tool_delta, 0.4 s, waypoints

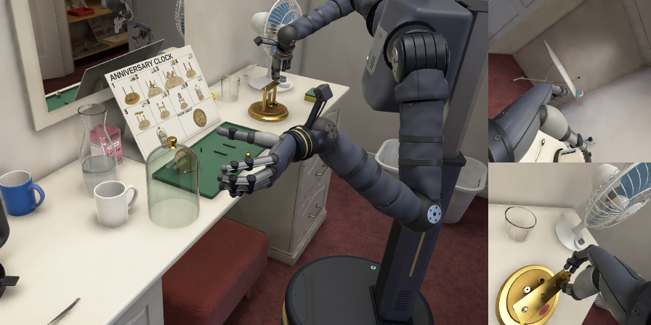R 159 625 1732, 0 100 0, -2 0 100, 24, tips 14 28 124, 24 66 125, 6 66 125, -10 40 66, -21 40 58. L -12 372 671, -99 -12 -11, -10 -10 99, 96, tips 15 12 123, 21 -106 124, 4 -106 125, -13 -107 122, -28 -104 102. Camera 762, 3 51 86, 100 -5 0

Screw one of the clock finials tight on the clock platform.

R499500500500501408501t500500500i500500500m500500500r500500500l501500502 L500500500
